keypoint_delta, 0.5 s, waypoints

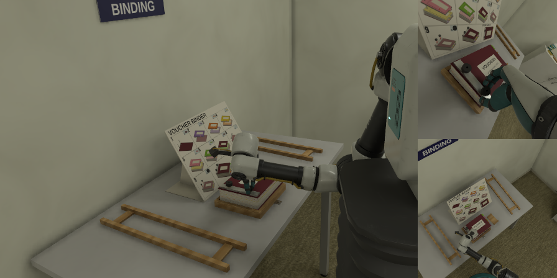R 83 601 1073, 0 100 0, 26 0 97, 29, tips 15 25 124, 24 69 125, 6 69 125, -10 41 60, -22 40 54. Base. Camera 696, -3 36 93, 100 9 0

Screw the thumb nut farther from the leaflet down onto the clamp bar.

R503500501552499513445499487t500499500i500500500m500501500r500499505l501499505 B500500500
